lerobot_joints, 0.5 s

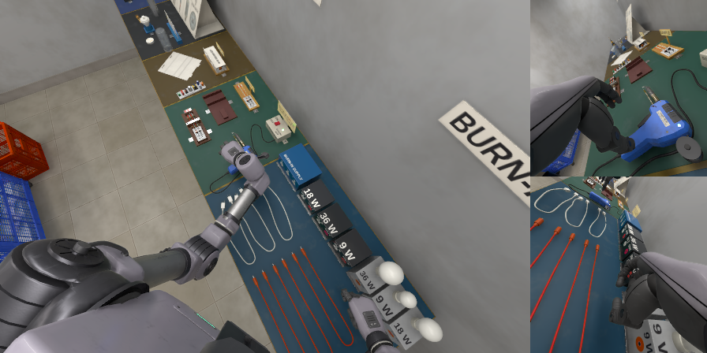R joints -48 31 128 41 -40 -31, 220 -289 93, 4 3 -100, 77 63 5, 10, tips 15 29 109, 22 64 110, 5 44 74, -11 40 66, -27 38 59. L joints 6 -6 78 -57 -71 82, 484 346 106, 9 23 -97, -36 -90 -24, 69, tips 15 -5 124, 24 -89 126, 5 -89 126, -14 -88 122, -36 -86 110. Torso joints 598. Base. Camera 208 29 885, 31 19 -93, 52 -85 0
{"right_j1.pos": -47.6, "right_j2.pos": 31.5, "right_j3.pos": 128.1, "right_j4.pos": 40.6, "right_j5.pos": -40.4, "right_j6.pos": -30.6, "right_grip.pos": 10, "right_thumb_x.pos": 15.4, "right_thumb_y.pos": 29.1, "right_thumb_z.pos": 108.5, "right_index_x.pos": 22.4, "right_index_y.pos": 63.8, "right_index_z.pos": 109.7, "right_middle_x.pos": 5.0, "right_middle_y.pos": 43.8, "right_middle_z.pos": 74.2, "right_ring_x.pos": -11.3, "right_ring_y.pos": 39.7, "right_ring_z.pos": 65.7, "right_little_x.pos": -27.1, "right_little_y.pos": 37.8, "right_little_z.pos": 59.3, "left_j1.pos": 6.0, "left_j2.pos": -6.4, "left_j3.pos": 78.2, "left_j4.pos": -57.1, "left_j5.pos": -70.6, "left_j6.pos": 81.6, "left_grip.pos": 72, "left_thumb_x.pos": 14.9, "left_thumb_y.pos": -4.8, "left_thumb_z.pos": 124.1, "left_index_x.pos": 24.3, "left_index_y.pos": -88.7, "left_index_z.pos": 125.6, "left_middle_x.pos": 5.0, "left_middle_y.pos": -88.8, "left_middle_z.pos": 125.7, "left_ring_x.pos": -14.5, "left_ring_y.pos": -88.3, "left_ring_z.pos": 122.0, "left_little_x.pos": -36.2, "left_little_y.pos": -85.8, "left_little_z.pos": 109.5, "t1.pos": 597.6, "forward.pos": 0.0, "left.pos": 0.0, "turn_left.pos": 0.0}

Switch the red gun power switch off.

{"right_j1.pos": -47.6, "right_j2.pos": 31.5, "right_j3.pos": 128.2, "right_j4.pos": 40.6, "right_j5.pos": -40.4, "right_j6.pos": -30.6, "right_grip.pos": 10, "right_thumb_x.pos": 15.3, "right_thumb_y.pos": 29.2, "right_thumb_z.pos": 108.5, "right_index_x.pos": 22.0, "right_index_y.pos": 63.5, "right_index_z.pos": 109.6, "right_middle_x.pos": 5.0, "right_middle_y.pos": 43.8, "right_middle_z.pos": 73.6, "right_ring_x.pos": -11.5, "right_ring_y.pos": 39.8, "right_ring_z.pos": 65.0, "right_little_x.pos": -27.2, "right_little_y.pos": 37.9, "right_little_z.pos": 58.9, "left_j1.pos": 5.9, "left_j2.pos": -6.5, "left_j3.pos": 78.3, "left_j4.pos": -57.1, "left_j5.pos": -70.6, "left_j6.pos": 81.5, "left_grip.pos": 31, "left_thumb_x.pos": 34.7, "left_thumb_y.pos": -36.3, "left_thumb_z.pos": 121.5, "left_index_x.pos": 23.0, "left_index_y.pos": -78.6, "left_index_z.pos": 127.8, "left_middle_x.pos": 5.0, "left_middle_y.pos": -71.3, "left_middle_z.pos": 122.8, "left_ring_x.pos": -13.2, "left_ring_y.pos": -70.6, "left_ring_z.pos": 120.2, "left_little_x.pos": -32.9, "left_little_y.pos": -71.2, "left_little_z.pos": 110.8, "t1.pos": 597.6, "forward.pos": 0.0, "left.pos": 0.0, "turn_left.pos": 0.0}
